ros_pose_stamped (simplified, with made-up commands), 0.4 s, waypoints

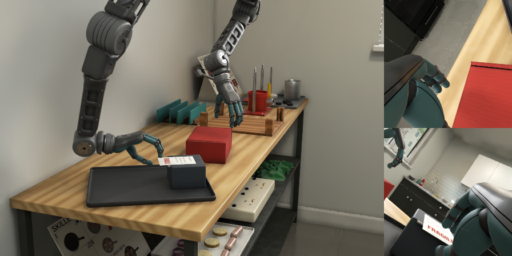R 13 -291 93, 45 55 -71, 45 55 71, 28, tips 15 25 124, 21 68 125, 4 69 125, -13 68 121. L -14 108 142, -16 7 -98, -96 21 17, 81, tips 15 1 125, 21 -95 126, 4 -95 125, -13 -96 122. Base. Camera 1115 -1362 589, -64 73 -25, 75 66 1
right_pose: {position: {x: 0.0134, y: -0.2906, z: 0.0930}, orientation: {x: 0.312, y: 0.870, z: 0.360, w: 0.127}}
right_gripper: {position: 0.0280}
right_thumb: {thumb_x: 0.0147, thumb_y: 0.0254, thumb_z: 0.1240}
right_index: {index_x: 0.0208, index_y: 0.0682, index_z: 0.1251}
right_middle: {middle_x: 0.0040, middle_y: 0.0686, middle_z: 0.1252}
right_ring: {ring_x: -0.0129, ring_y: 0.0682, ring_z: 0.1214}
left_pose: {position: {x: -0.0140, y: 0.1076, z: 0.1416}, orientation: {x: 0.625, y: -0.776, z: -0.077, w: 0.043}}
left_gripper: {position: 0.0813}
left_thumb: {thumb_x: 0.0146, thumb_y: 0.0011, thumb_z: 0.1248}
left_index: {index_x: 0.0214, index_y: -0.0953, index_z: 0.1255}
left_middle: {middle_x: 0.0038, middle_y: -0.0951, middle_z: 0.1251}
left_ring: {ring_x: -0.0127, ring_y: -0.0956, ring_z: 0.1219}
base: {forward: 0.0000, left: 0.0000, turn_left: 0.000}

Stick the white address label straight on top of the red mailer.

right_pose: {position: {x: 0.0322, y: -0.2727, z: 0.0865}, orientation: {x: 0.312, y: 0.870, z: 0.360, w: 0.127}}
right_gripper: {position: 0.0277}
right_thumb: {thumb_x: 0.0147, thumb_y: 0.0255, thumb_z: 0.1240}
right_index: {index_x: 0.0208, index_y: 0.0678, index_z: 0.1255}
right_middle: {middle_x: 0.0041, middle_y: 0.0688, middle_z: 0.1254}
right_ring: {ring_x: -0.0129, ring_y: 0.0684, ring_z: 0.1215}
left_pose: {position: {x: -0.0140, y: 0.1078, z: 0.1416}, orientation: {x: 0.625, y: -0.776, z: -0.077, w: 0.043}}
left_gripper: {position: 0.0811}
left_thumb: {thumb_x: 0.0148, thumb_y: 0.0005, thumb_z: 0.1247}
left_index: {index_x: 0.0207, index_y: -0.0943, index_z: 0.1256}
left_middle: {middle_x: 0.0039, middle_y: -0.0948, middle_z: 0.1251}
left_ring: {ring_x: -0.0127, ring_y: -0.0958, ring_z: 0.1218}
